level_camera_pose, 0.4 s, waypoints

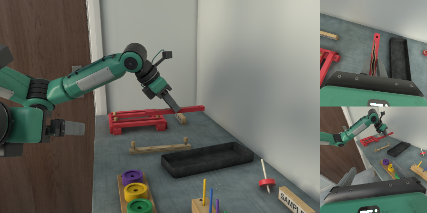R -201 165 483, 21 37 90, 98 -3 -22, 110. L 42 247 911, 58 79 18, 29 0 -96, 19. Base. Camera 386, -1 26 97, 100 2 0
R450541371521537590598497478110 L510562478558579518529500404019 B500500500

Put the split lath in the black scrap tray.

L526567451557579520532500405000
